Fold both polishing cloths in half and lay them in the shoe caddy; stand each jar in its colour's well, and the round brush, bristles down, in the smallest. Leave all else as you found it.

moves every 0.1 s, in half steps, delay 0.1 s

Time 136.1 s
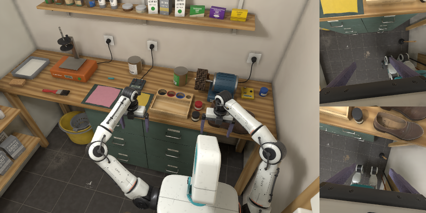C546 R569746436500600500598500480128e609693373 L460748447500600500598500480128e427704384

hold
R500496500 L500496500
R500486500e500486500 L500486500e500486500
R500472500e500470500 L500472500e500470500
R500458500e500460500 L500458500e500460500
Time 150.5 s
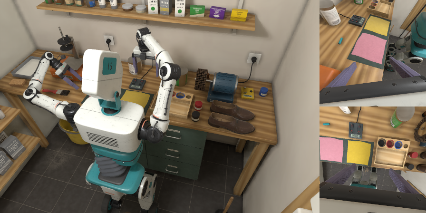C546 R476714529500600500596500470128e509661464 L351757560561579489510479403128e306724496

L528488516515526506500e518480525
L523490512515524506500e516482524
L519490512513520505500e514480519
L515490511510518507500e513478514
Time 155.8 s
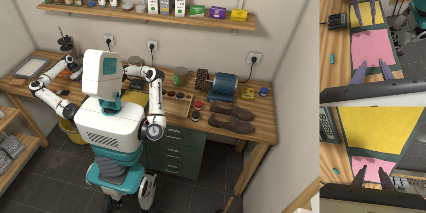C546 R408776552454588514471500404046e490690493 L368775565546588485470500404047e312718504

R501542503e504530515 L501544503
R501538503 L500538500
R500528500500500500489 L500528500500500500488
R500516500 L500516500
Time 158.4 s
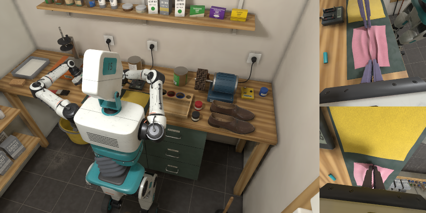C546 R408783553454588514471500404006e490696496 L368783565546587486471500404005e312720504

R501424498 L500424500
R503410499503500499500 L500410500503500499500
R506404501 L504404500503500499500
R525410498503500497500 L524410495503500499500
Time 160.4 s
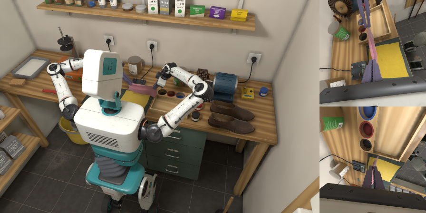C546 R485752541460585535472525407006e549683453 L444752553552585506471524407003e339701524

R602500485509500495500e548552442 L604500486510500496500e581476524
R602498485508500497500e544558443 L602502485510498496500e584476518
R603502483506500496500e534550445 L602502485508500497500e588478513
R602500485506500496500e525538447 L604500486508500497500
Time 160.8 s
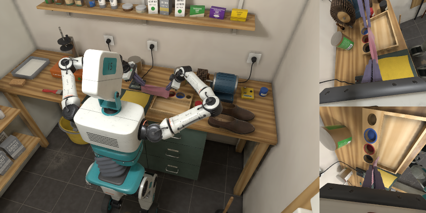C546 R510752537462583540473532409006e560696440 L470752549553584512472531409003e357696529

R599500486508500497500e519534451 L601500487509500495500
R592500487508500497500e514530456 L592500487508500497500
R581500489505500498500e510526465 L581502489508500497500
R558500492503502497500e506516481 L560502493
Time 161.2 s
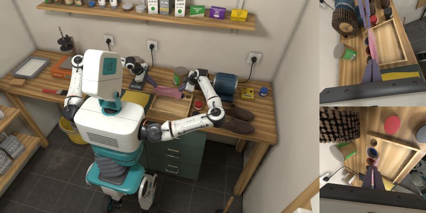C546 R531752533463581545473537411006e565704430 L490752545555582516472536411003e376692530

R535500495e504510486 L536502498505498498500
R514500497501500498500e501504492 L515500500
R505500498
hold
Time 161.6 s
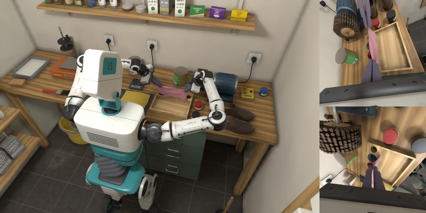C546 R538752532464581546473539412006e566706426 L497752544556581519473539412003e385691529

L499500502
hold
hold
L499502502
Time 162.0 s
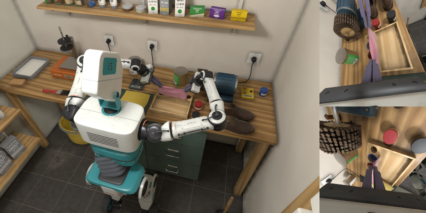C546 R538752532464581546473539412006e566706426 L497752544556581519473539412003e385691529

hold
L499500502
hold
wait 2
R500510500 L500510500
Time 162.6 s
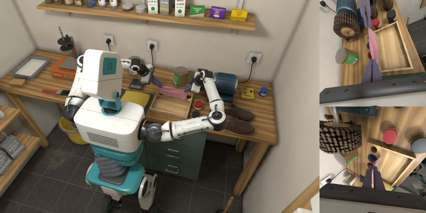C546 R538752532464581546473539412006e566706426 L497752545556581519473539412003e385691529

R500522500502500501500 L498522499
R500540496503500499500 L498540495503500499500
R497554488503500499500 L496552490504500500500
R493552475505500498500 L492552477504500500500
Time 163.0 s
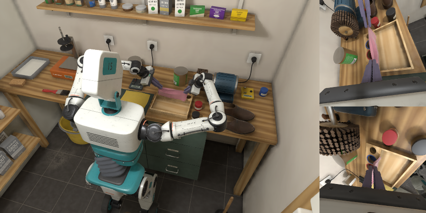C546 R538757532464581547474540412006e566709425 L497757544556580519474540412003e385693529

R492544464507500499500 L490544463507500499500
R488536456507500499500 L487536455508500497500
R487534453507500499500 L485534452507500499500e503486493
R488534458508500497500 L485534459507500499500e509490493
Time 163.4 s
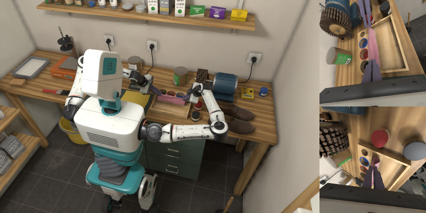C546 R536767525465579551474544414006e567717416 L495767537557579523474544414003e385693529

R489536460508500497500 L488536462507500499500e512500498
R489538465505500498500 L489540465507500499500e514510504
R491538470505500498500 L490540467507500499500e516514504
R492530477505500498500 L492530477507500499500e513516505
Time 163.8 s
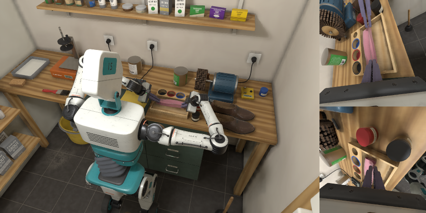C546 R533775516467576556475549417006e566726404 L492775529558576527475549417003e387693529

R494520482504498500511 L496520485504500500515
R498510488e497502486 L496510490
R499504491500500500500 L497504492
R499502493 L498500495
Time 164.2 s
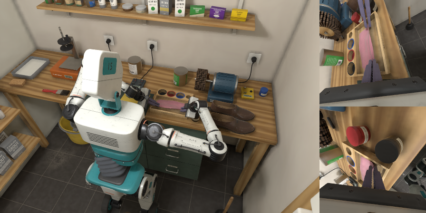C546 R532779513467574558475553419006e564730399 L491780525559575530475552418003e389695530

R498498495 L499500493
hold
hold
hold
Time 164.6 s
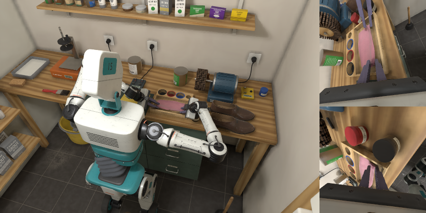C546 R532780511467575558475552419017e563730397 L491780523559575530475552418018e389695530

hold
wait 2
R502490496 L496488498
R503478493 L491474496
R503456488 L478454495
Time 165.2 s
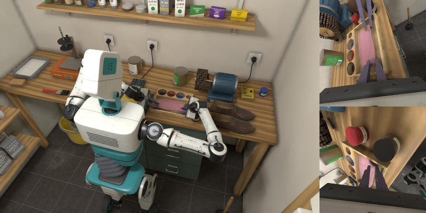C546 R532778511467575558475552418017e563731397 L490778523559575530475552418018e389695530

R495442487497500501504 L461444499498500499505
R464450502490500502500 L438452513490500504500e419462487
R430468522482500506509 L418470530480500507510e394476488
R413484537478500506500 L407486541475502507500
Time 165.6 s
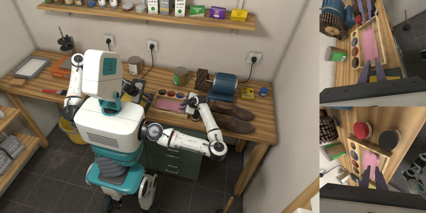C546 R527768510466577554474548416023e564729399 L480768525558577526474548416018e377688527

R407494541478500506504 L403496544475502509507
R405498540480502507500e503426610 L402498545475500509500
R407498541480502507504 L402498547475500509505
R408496541480500507500 L400498546475502509500
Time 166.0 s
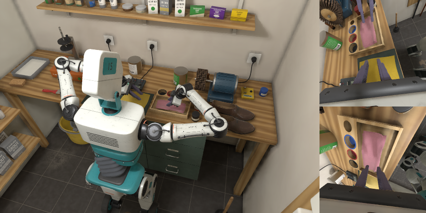C546 R507766519463583541472532410034e567714422 L459766534553584511472530409038e352691526

R407498541482500507505 L401498545475502509506e429544483
R407496541482502507500 L402502545473502508500e444536483
R407496539480502507505 L406506542472502510500
R407500539479500508500 L417520536479500508500
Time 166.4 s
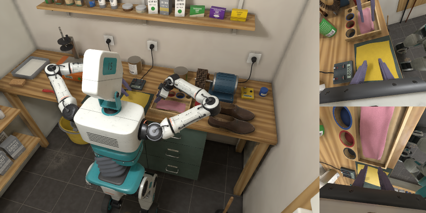C546 R486766528459587528470516406045e561702446 L437766544549587493469509405044e335701522

R410508538479500508500 L437534530487500505500
R423522532484500506500e447496578 L464536517494500504500
R443532526491500505500 L486528507498500504503
R470532513497502503500 L497516501
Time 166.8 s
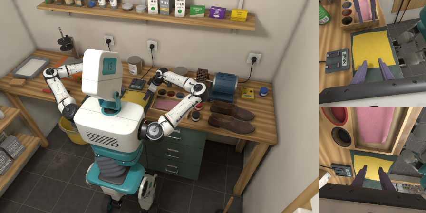C546 R468769535455588515470501405044e549699468 L426772549546587485469500405044e331708521

R491524505
R499512502502500501500 L500502500
R502506501
hold
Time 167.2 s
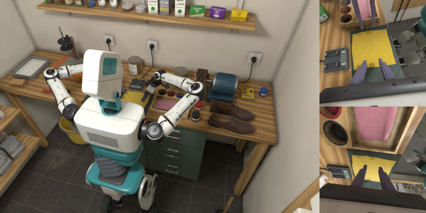C546 R466773536454588515469500405044e546701472 L426774549545588485469500405047e331709521

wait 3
R500500500
L501500498
hold
hold
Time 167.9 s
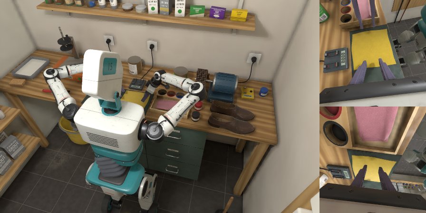C546 R466774537454588515469500405044e546701472 L426774549545588485469500405047e331709521

hold
R500512500 L500512500e500498500
R503526499500498500500 L499524497500498500500e498502499
R504538500500496500500 L499538497500496500500e497510501
R504544502 L498544499e496512500
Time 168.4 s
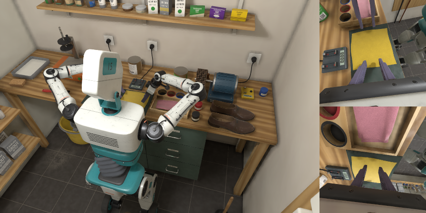C546 R466776536454588514470500405044e546702472 L426776549545588485469500405047e331709521

R502540501500498500500 L498540499
R500528500500500500490 L500528500500500500488
R502516501 L500516500
R500508500500500500490 L500508500500500500477
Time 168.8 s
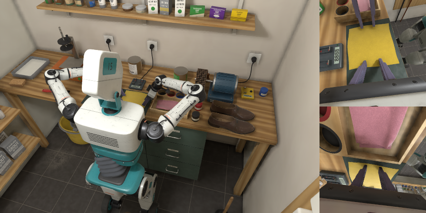C546 R466784537454588514471500404044e546706474 L426784549546588486471500404047e331711522

R500510500
R502510501500500500490 L500510500500500500490
R502510501498500499490 L500508500500500500490
R502508501499500497490 L500508500499500502490
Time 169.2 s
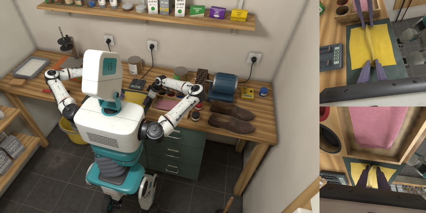C546 R466784537454587514471500404026e547706474 L426784549546588486471500404019e330711522

R502508501499500497490 L499506502499500502493
R501506498498500499491 L499506502500500500495
R500506500498500499492
R503506499500500500495
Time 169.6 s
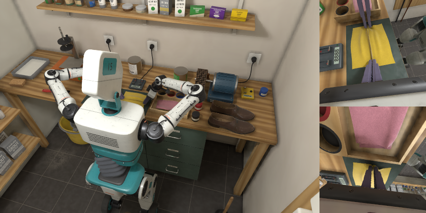C546 R466784537454588514471500404008e546706474 L426784549546588486471500404003e330712522

L500506500499500502500
hold
hold
hold
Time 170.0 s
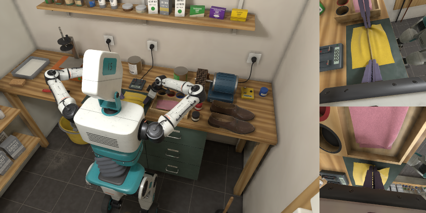C546 R466784537453587515471501404003e547706473 L426784549546588486471500404003e331711522

hold
R503492499 L498492499
R503476499 L498474499
R500450500501500498500 L499448502
R500428500 L499428502503500499500e496472490
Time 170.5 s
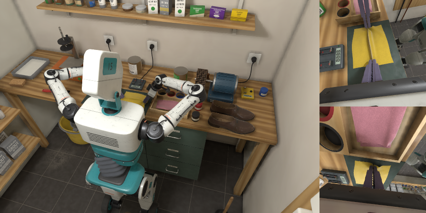C546 R466781537454588514471500404003e547705473 L426780549546588486471500404003e330711521

R501412498501500498500 L500414500e497466488
R504406500503500499500 L503406499504500500500e502466490
R522410499505500498500 L520410498504500500500e514464497
R545422497507500499500 L542422498507500499500
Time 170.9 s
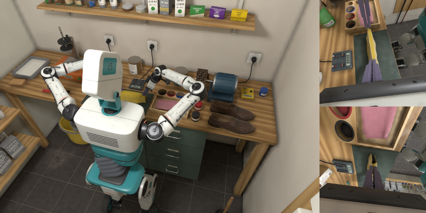C546 R467761537455588516471503404003e547698470 L427761549547588489471503404003e330704519

R571450496510500498500e530490450 L571450497510500498500
R591480495513500495500e540504441 L589478495514500497500
R600496495513500495500e545518436 L598494494515500496500
R603500494513500495500e540524437 L600500495515500496500
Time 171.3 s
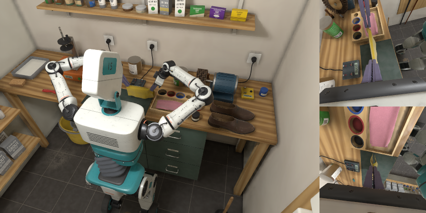C546 R483752536457587524471512405003e553696459 L443752548548587496471511405003e339697522

R603500494514500493500 L602502496515500496500
R601500493514500493500 L602502496516500494500
R602500496513500495500 L600502495516500494500e578474511
R602500496513500495500 L600502495515500496500e585472506
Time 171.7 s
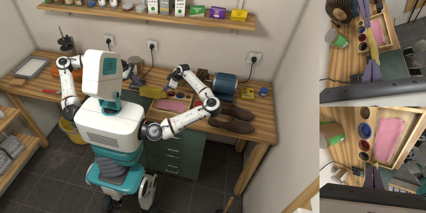C546 R505752534460585533472523407003e561702445 L465752546552586505471522407003e354692526

R603500494513500495500 L602500496515500496500e586476502
R600502495515502496500 L599502497515500496500e586482497
R591500495513502495500 L590500497515500496500e579486492
R579500494511500494500 L578500496513498495500e569490490
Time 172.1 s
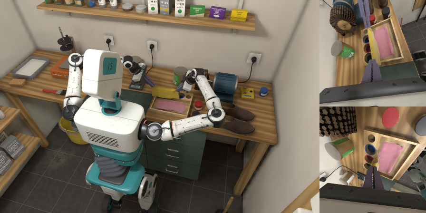C546 R527752533462582542473534410003e566708433 L486752545554583513472533410003e374687527

R555500498508500497500 L555500498509498495500e549494493
R535500500505500498500 L533502499505500498500e530496495
R515500500 L514502502
hold
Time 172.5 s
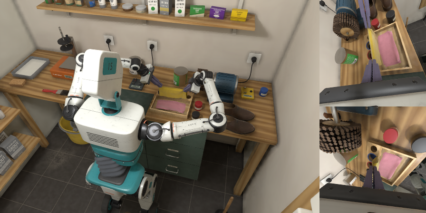C546 R538752532463581547474539412003e567712427 L497752544555581518473538412003e385685525

hold
hold
hold
hold
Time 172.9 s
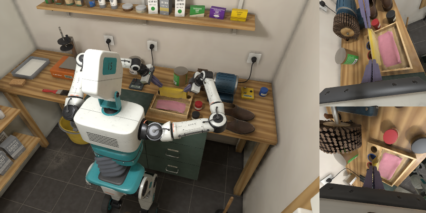C546 R538752532464581547474539412003e567712427 L497752544556581518473538412003e386685525

hold
hold
hold
hold
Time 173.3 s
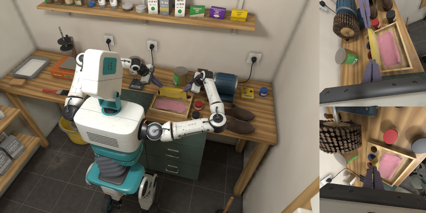C546 R538752532464581547474539412003e567712427 L497752544556581518473538412003e386685525

hold
hold
R503502499 L500502500
R503512499 L500512500503500499500
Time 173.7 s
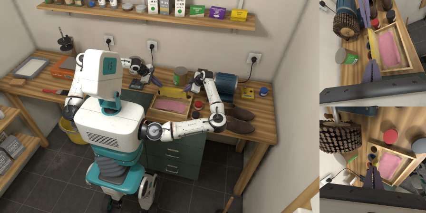C546 R538752532464581547474539412003e567712427 L497752544556581518473538412003e386685525

R501526498503502499500 L499528497
R497544488 L494546489504500500500
R493556475505500498500 L492556479504500500500
R490552461508500497500 L488550462507500499500e509478484
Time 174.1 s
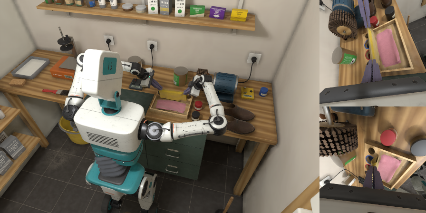C546 R537759531464580548473540413003e567714425 L497760543556580520473541413003e386686526

R486542451508500497500 L484542450508500497500e514464473
R485538448508500497500 L483538447510500498500e515468474
R486540451507500499500 L484540452509500499500e520482483
R488544456507500499500 L485544459507498499500
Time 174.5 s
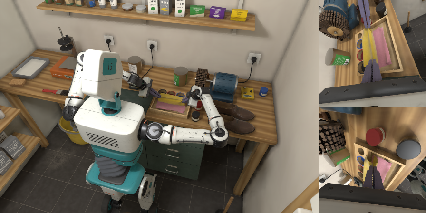C546 R535768522466578553474546415003e567722412 L494768534558578524474546415003e388681522

R490544463508498497500 L487544464507498499500
R491536470508500497500 L490536472507500499500
R496526479505500498514 L495526481505500498515
R497514486 L497514488
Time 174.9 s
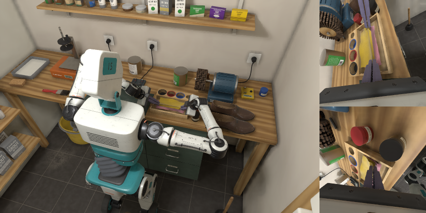C546 R532777513467575558475552418003e565727401 L492777526559575529475552418003e392683523

R499504491 L497504492
R499500493 L496500494
R498500495 L499500493
R497500497 L500500496
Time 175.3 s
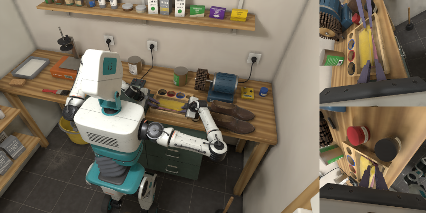C546 R532778511467575558476552418017e564729398 L491778524559575530475552418018e392685524

R499500497
hold
hold
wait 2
R502490496 L496490498
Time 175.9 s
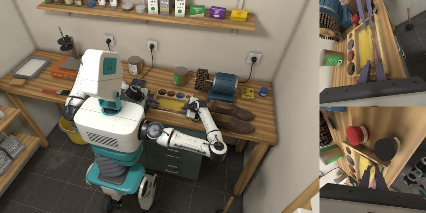C546 R532778511467575558476552418017e563729398 L491778523559575530475552418018e393685524

R503476493 L491478496
R511458485 L483460493
R517446481498500499505 L473448491500500500504e466452473
R519454482492502492500 L460448498498492499500e455454472
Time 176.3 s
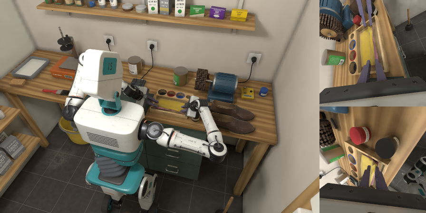C546 R533773509467575558476552418017e563729396 L489774523559575530475552418018e389681522

R517472486487504484512 L449456507494482499510
R515488491481504479500 L439468515490474498500
R515494491478506475509 L433478519489472495516
R517494492476506475500 L430484520491472496500
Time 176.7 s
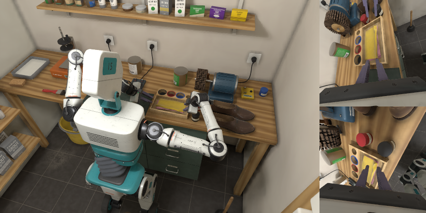C546 R536766506477583551479547414029e564728399 L478764524557575534486549414028e378673517

R517494492476506475508 L436486518490472498500e447490486
R519494491479506474500 L453490513492480499500e462490486
R519496491479506474507 L472494510496488498500
R517496490476506475500 L487498505498494499500
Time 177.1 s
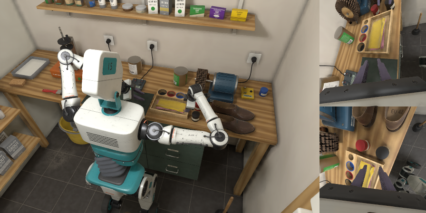C546 R540765504496593537483536408044e567721410 L465761527552576538504543410034e366672515

R517494490476506475507e501462559
R519494491479506474500e497458553 L500500500
R517494490479508474507e494460554
R517496490478508475500e492470560
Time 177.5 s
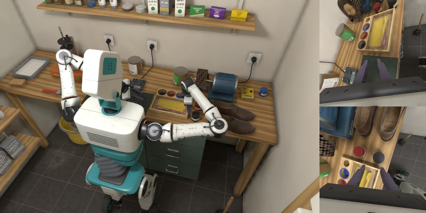C546 R544764502515597520484523404058e567713422 L463760528551576539507542410034e364672515

R517496492476506475507e490470559
R515496491477506473500
R515496491479506474506
R517502490481504479500e484474543
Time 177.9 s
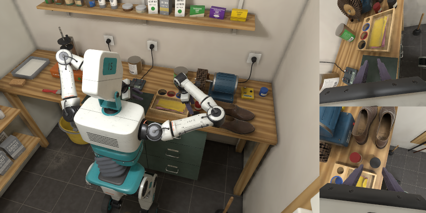C546 R548763500535594502482509402072e565706435 L463760528551576539507542410034e365672515

R521506492484504482500e485472530
R518512493489502489500
R510516496
R505514498500500500500
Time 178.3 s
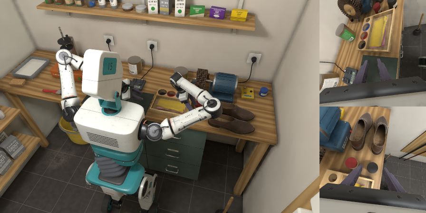C546 R551764498546588491480500402078e562702442 L463760528551576539507542410034e365672515

R503506499
hold
R500502500
hold
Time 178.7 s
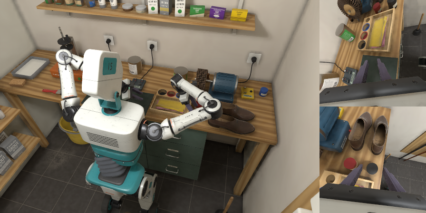C546 R552766498547588490480500402078e562703442 L463760528551576539507542410034e365672515

hold
hold
R502510501500500500496
R504524500500500500488
R507538499
